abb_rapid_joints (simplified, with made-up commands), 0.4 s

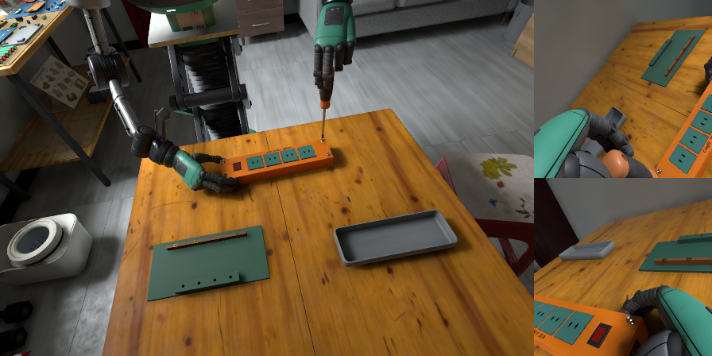R joints 15 13 -27 86 69 -41 4, 468 48 704, -20 81 -55, 97 24 0, 68, tips 15 6 124, 23 90 125, 6 88 125, -10 43 56, -22 42 51. L joints 116 99 -113 133 71 -50 18, 426 307 903, 3 2 -100, -94 35 -2, 24, tips 14 -27 124, 23 -65 125, 6 -67 126, -10 -43 56, -21 -38 54. Torso joints 218. Base. Camera 961 143 1237, -64 0 -77, 13 99 -10
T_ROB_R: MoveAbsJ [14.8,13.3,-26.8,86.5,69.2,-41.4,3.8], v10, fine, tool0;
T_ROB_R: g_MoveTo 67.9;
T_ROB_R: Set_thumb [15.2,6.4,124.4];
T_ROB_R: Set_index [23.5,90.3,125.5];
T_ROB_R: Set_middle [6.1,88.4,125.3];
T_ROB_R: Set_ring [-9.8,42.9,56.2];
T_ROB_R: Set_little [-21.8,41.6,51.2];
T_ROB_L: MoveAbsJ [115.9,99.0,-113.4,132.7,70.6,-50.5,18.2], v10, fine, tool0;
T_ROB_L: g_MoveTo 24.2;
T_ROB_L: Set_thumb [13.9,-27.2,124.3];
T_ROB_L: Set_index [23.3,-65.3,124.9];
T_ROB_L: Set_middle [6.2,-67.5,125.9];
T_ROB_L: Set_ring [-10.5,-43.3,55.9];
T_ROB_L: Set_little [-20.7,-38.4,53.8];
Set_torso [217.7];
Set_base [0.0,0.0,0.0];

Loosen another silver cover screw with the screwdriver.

T_ROB_R: MoveAbsJ [14.9,13.3,-26.9,86.5,69.2,-41.6,4.0], v10, fine, tool0;
T_ROB_R: g_MoveTo 53.5;
T_ROB_R: Set_thumb [17.7,36.2,120.5];
T_ROB_R: Set_index [22.7,74.2,125.3];
T_ROB_R: Set_middle [6.4,71.7,122.4];
T_ROB_R: Set_ring [-10.1,42.4,56.0];
T_ROB_R: Set_little [-21.3,41.1,51.5];
T_ROB_L: MoveAbsJ [114.5,92.5,-111.8,114.8,115.5,-55.6,-51.1], v200, fine, tool0;
T_ROB_L: g_MoveTo 9.4;
T_ROB_L: Set_thumb [16.9,-54.4,115.1];
T_ROB_L: Set_index [21.6,-53.6,120.9];
T_ROB_L: Set_middle [5.7,-52.2,119.9];
T_ROB_L: Set_ring [-10.6,-43.4,55.5];
T_ROB_L: Set_little [-19.8,-38.4,54.0];
Set_base [-0.1,-0.1,0.0];
